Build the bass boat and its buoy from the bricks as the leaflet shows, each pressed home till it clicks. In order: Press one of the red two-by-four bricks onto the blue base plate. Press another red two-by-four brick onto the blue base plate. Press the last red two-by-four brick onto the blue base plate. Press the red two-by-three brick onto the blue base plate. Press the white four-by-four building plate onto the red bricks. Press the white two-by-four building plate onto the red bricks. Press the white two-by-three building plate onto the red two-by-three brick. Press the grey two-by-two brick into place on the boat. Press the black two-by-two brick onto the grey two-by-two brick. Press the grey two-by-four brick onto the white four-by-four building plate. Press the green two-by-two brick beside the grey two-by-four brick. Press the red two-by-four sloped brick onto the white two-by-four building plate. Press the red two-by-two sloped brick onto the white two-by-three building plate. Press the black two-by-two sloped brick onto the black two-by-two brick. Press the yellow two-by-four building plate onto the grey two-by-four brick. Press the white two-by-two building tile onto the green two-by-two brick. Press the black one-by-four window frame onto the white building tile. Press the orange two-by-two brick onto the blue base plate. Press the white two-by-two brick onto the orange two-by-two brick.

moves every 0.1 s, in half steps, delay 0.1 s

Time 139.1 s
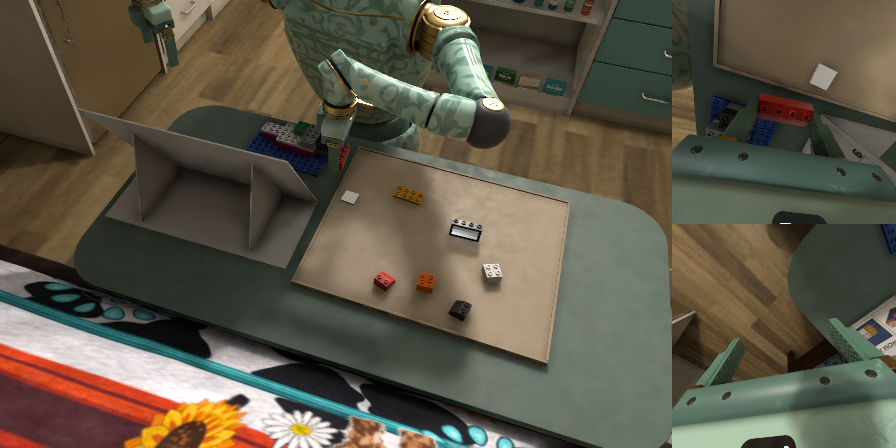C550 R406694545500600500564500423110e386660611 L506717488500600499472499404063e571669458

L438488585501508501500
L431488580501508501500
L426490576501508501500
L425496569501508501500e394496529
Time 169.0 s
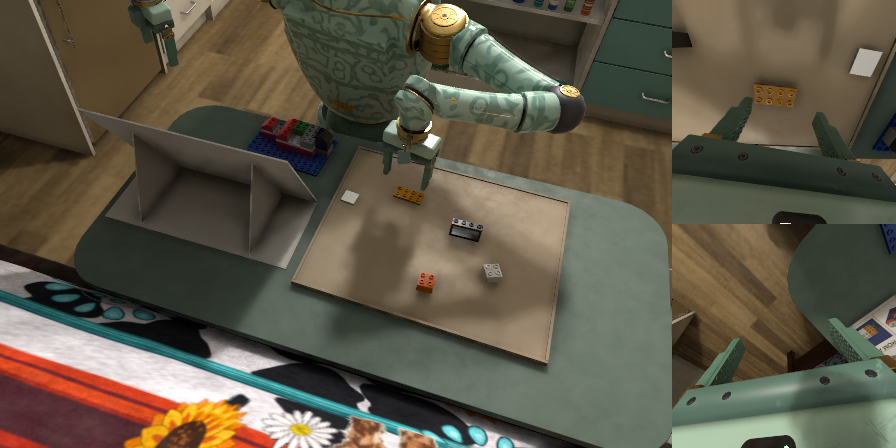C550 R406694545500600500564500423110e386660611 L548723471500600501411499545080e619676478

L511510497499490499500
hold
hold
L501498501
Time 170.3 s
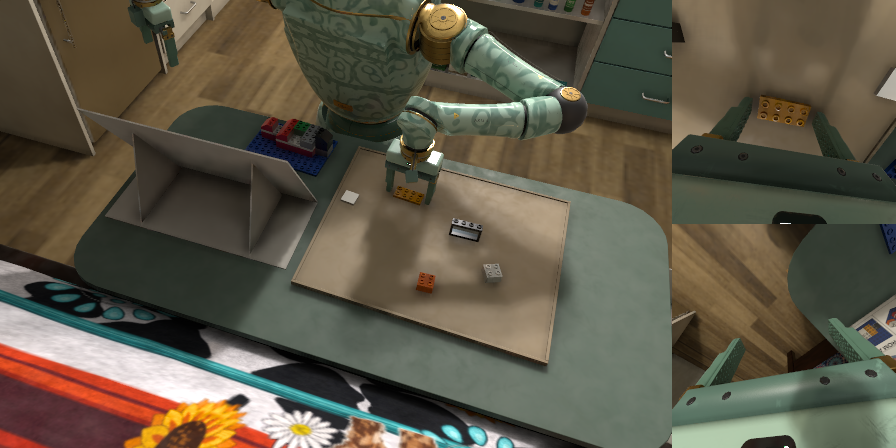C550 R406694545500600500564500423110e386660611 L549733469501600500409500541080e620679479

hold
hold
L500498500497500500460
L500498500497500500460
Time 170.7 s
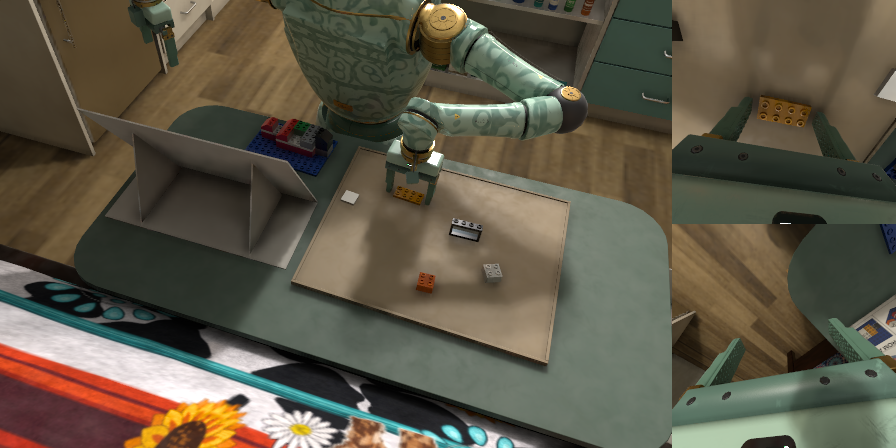C550 R406694545500600500564500423110e386660611 L549733469500600501409500540079e620679479

L501498501500500500460
L500500503500500500490
L500500500500500500490
L500500500500500500490
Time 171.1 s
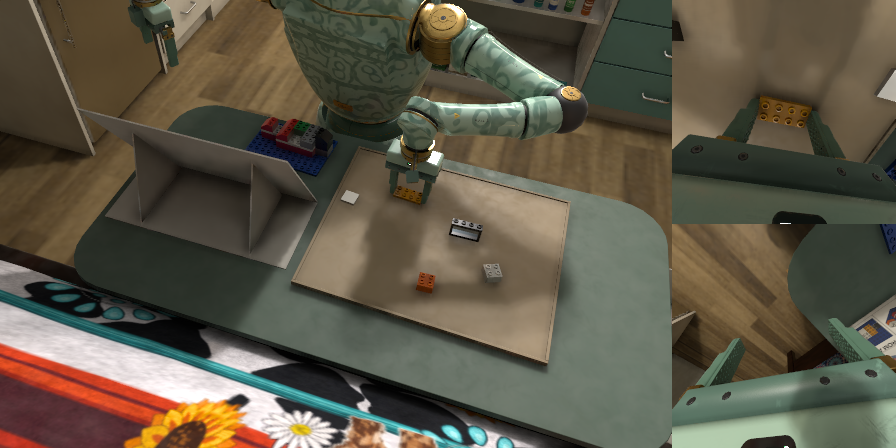C550 R406694545500600500564500423110e386660611 L549733469500600500409500540063e620679479

hold
hold
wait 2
L494478506500512500500
L485458510500524500500
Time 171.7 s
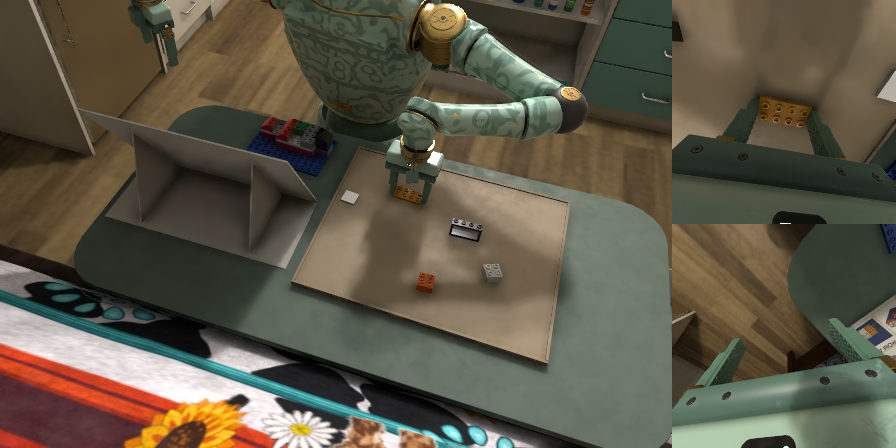C550 R406694545500600500564500423110e386660611 L548731469500600500410500543063e620678479

L471454516500532500500
L462462519501536499500
L457470525501536499500
L454476528500536500500
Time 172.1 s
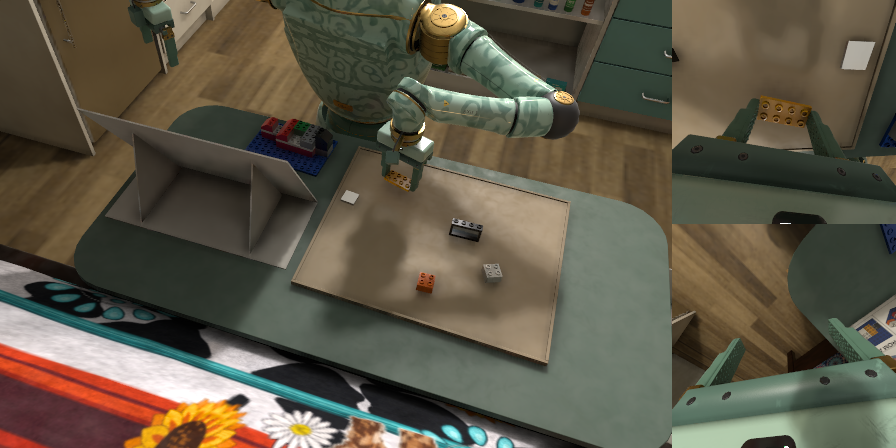C550 R406694545500600500564500423110e386660611 L541723474500600500424500565063e612678472

L452480529500536500500
L452484532500536500500
L451486533500536500500
L452486532500534500500
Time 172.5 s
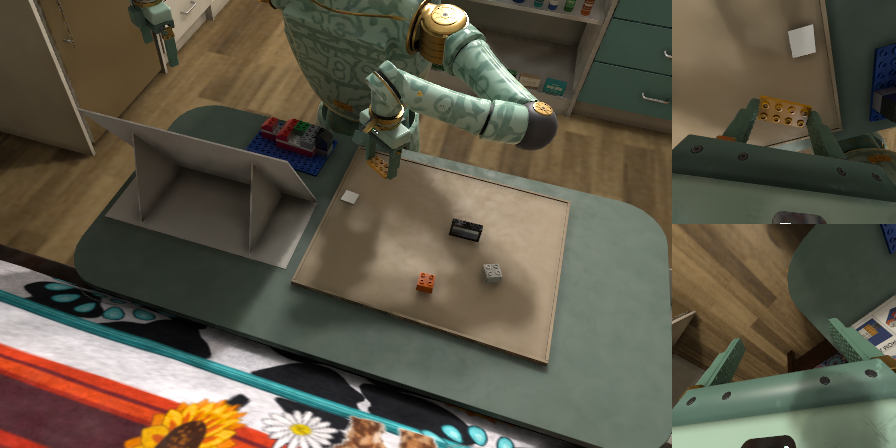C550 R406694545500600500564500423110e386660611 L530719480501600500444501583063e598678464

L452488532501534501500
L452488532501536501500
L453488535500536500500
L453488535500536500500
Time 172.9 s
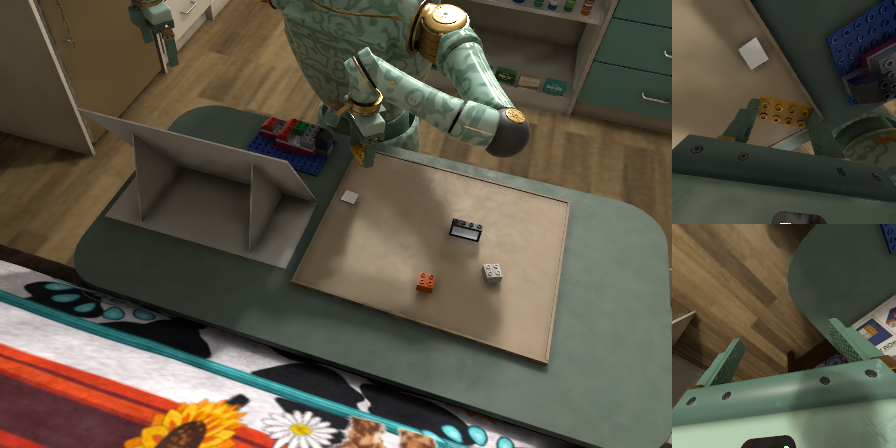C550 R406694545500600500564500423110e386660611 L519716487501600500468500595063e583677459

L454488536500536500500
L455486535501534501500
L457486536501534501500
L455488538500536500500
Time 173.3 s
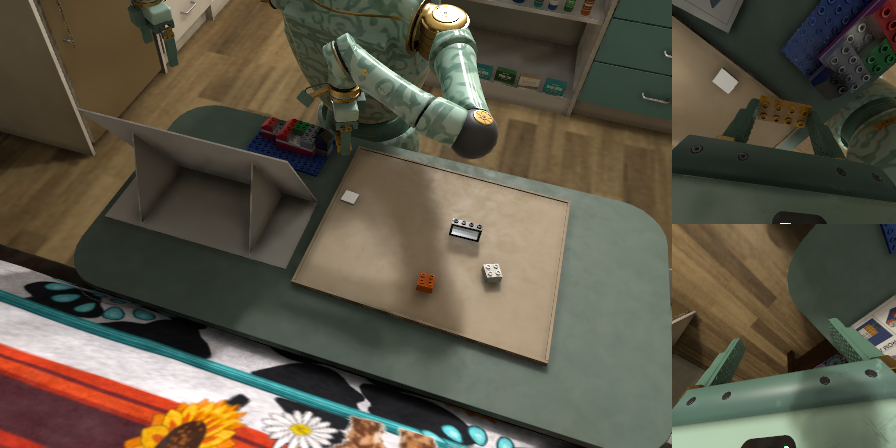C550 R406694545500600500564500423110e386660611 L509714495501600500495500600063e568676457

L454490539500536500500
L454492539500536500500
L457496539500536503500
L460500539500534503500
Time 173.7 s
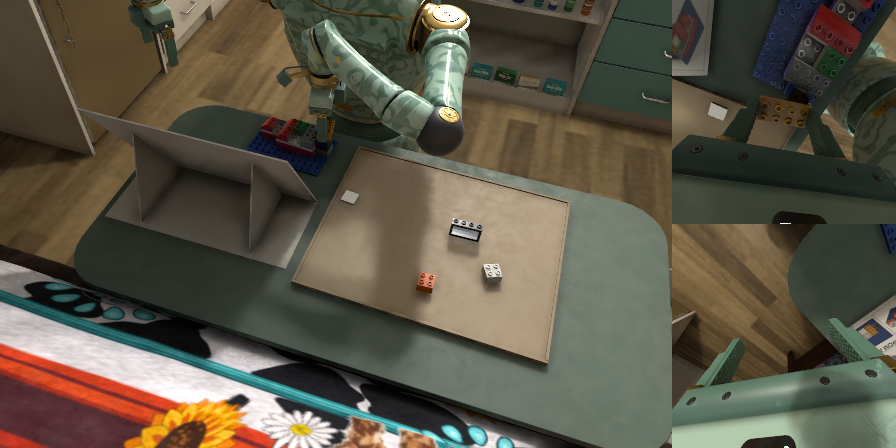C550 R406694545500600500564500423110e386660611 L499712503501600500522500598063e552676459

L465510533501532501500
L474518527500526500500
L488514516500514500500
hold
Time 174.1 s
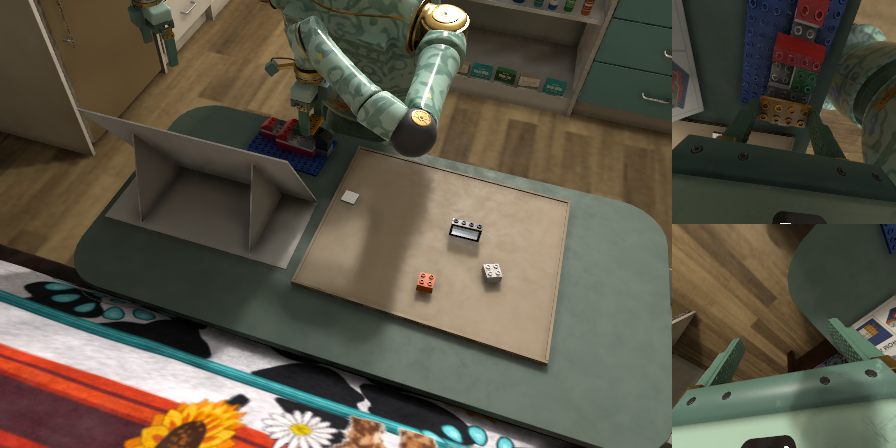C550 R406694545500600500564500423110e386660611 L493715509501600500540500592063e543679461

hold
hold
L497506503501500501500
L497512506503500503500
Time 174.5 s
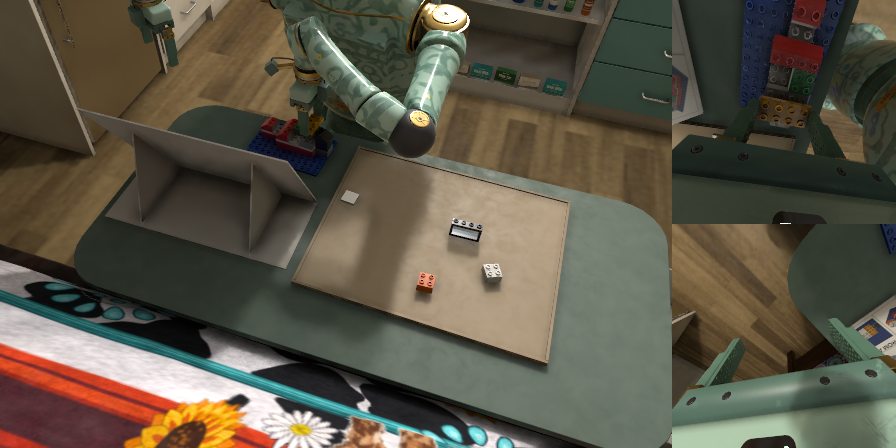C550 R406694545500600500564500423110e386660611 L493716509500600500540500592063e543680461

L499518504
L501520501
L503516500
L503512500
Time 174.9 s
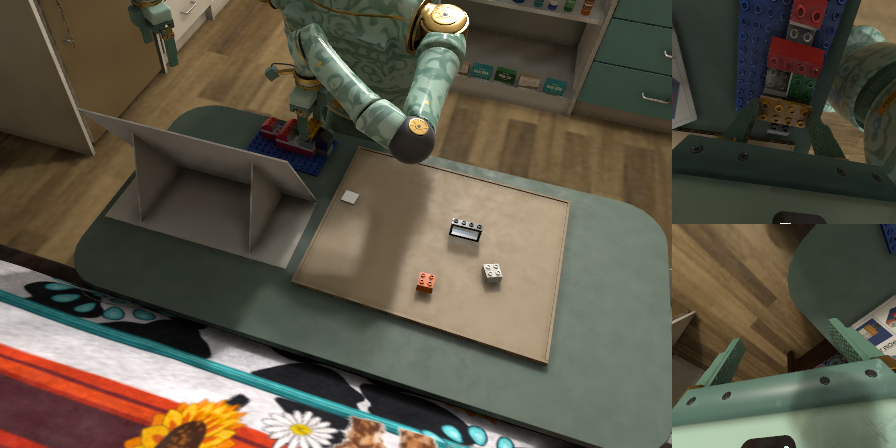C550 R406694545500600500564500423110e386660611 L493720509499600501540499592063e544685462

L501508501
L501506501
hold
hold
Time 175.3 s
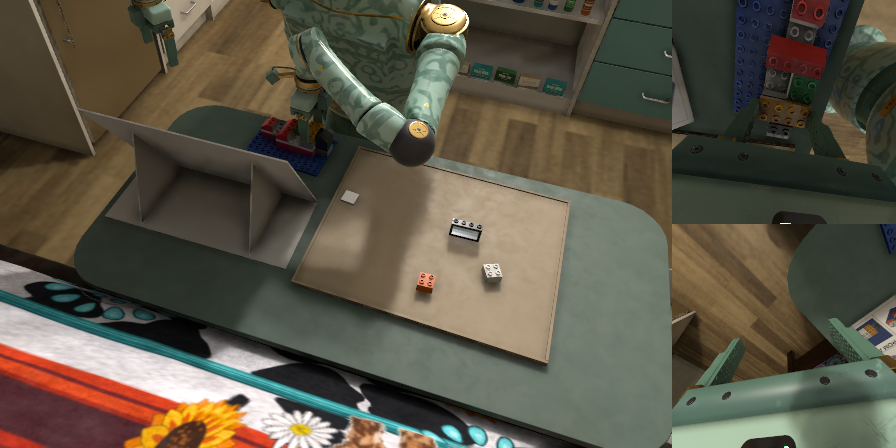C550 R406694545500600500564500423110e386660611 L493721509499600501540499592063e544686462

L500510500
L500518500501500499500
L500522500
L500526500
hold
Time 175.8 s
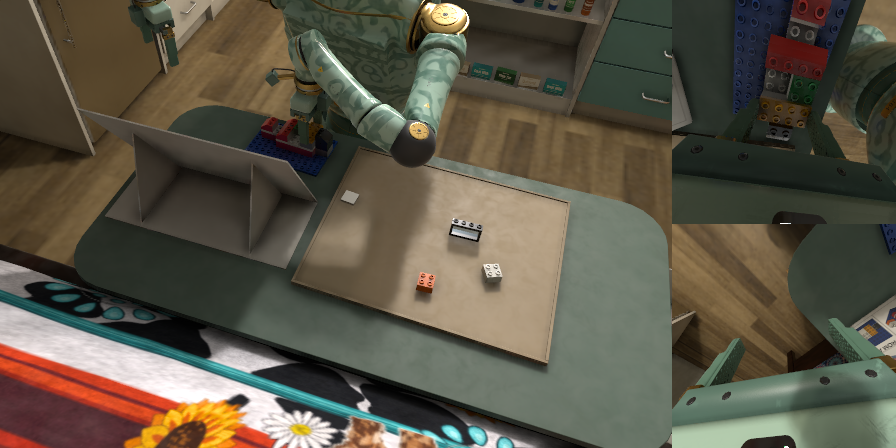C550 R406694546500600500564500423110e386660611 L493722509500600501539499592063e544687462

L500520500
L501510501
L501502501
L501500501
hold
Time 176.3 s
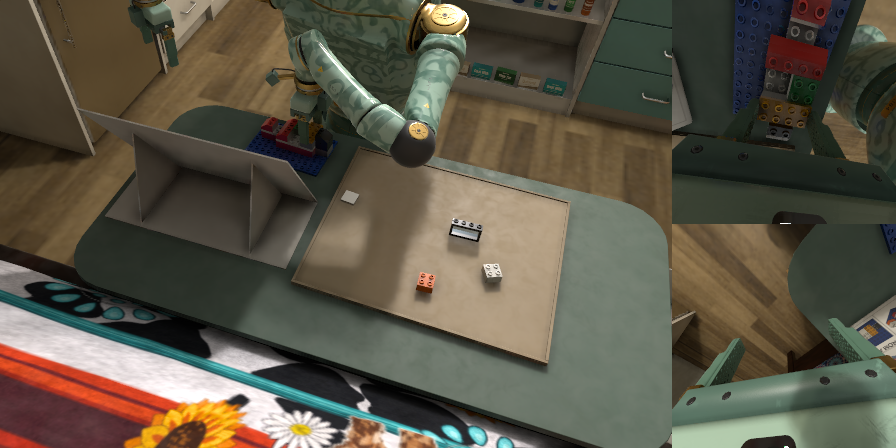C550 R406694545500600500564500423110e386660611 L493722509500600501539499592063e544687462

hold
hold
L501500501500500500511
hold
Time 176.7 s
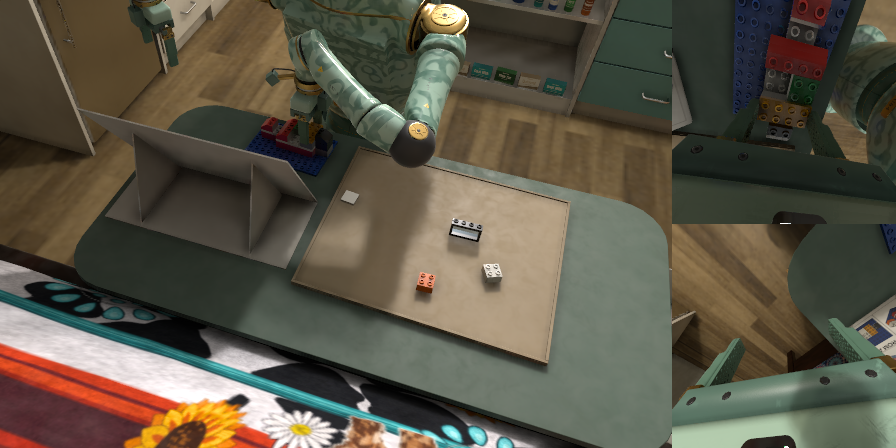C550 R406694545500600500564500423110e386660611 L493722509500600501539499592068e544687462

hold
hold
L500496500
L501476496500498500500
L506456491500492500466
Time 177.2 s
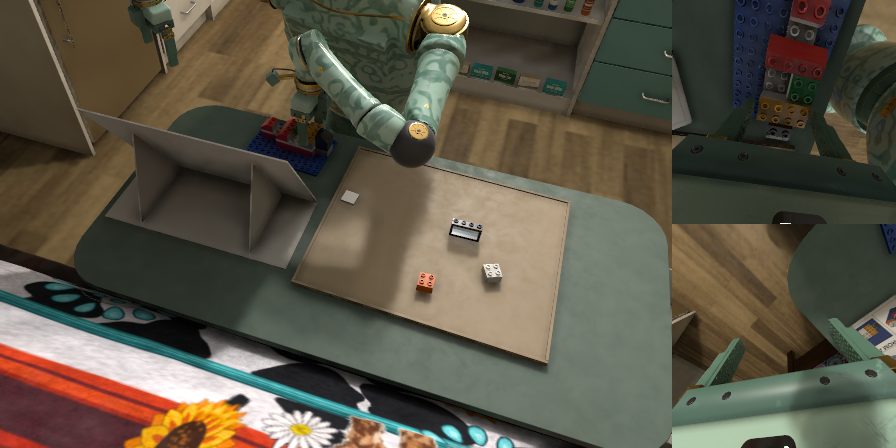C550 R406694545500600500564500423110e386660611 L493721509500600501539499592074e545685462

L511456483500480500500
L515466473500468500500
L519476466500464500500
L522482463500464500500
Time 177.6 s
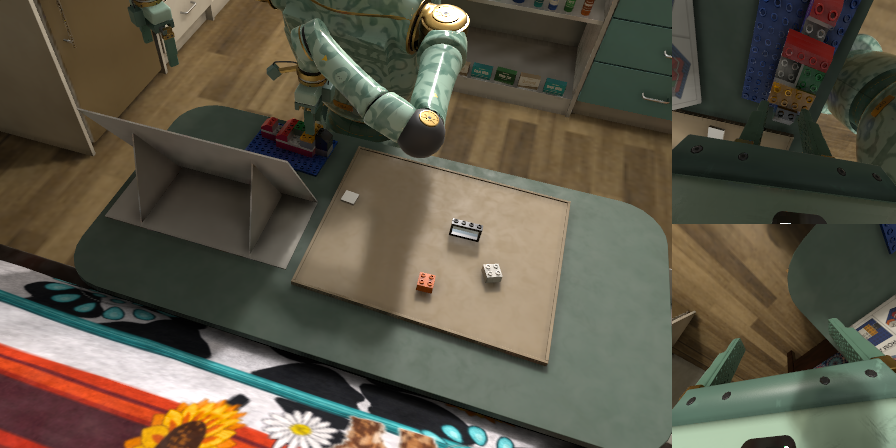C550 R406694545500600500564500423110e386660611 L495713505499600501523499597040e551676459

L523488461499462499500
L522492460499462499500
L522494460500464500500
L523496461500464500500
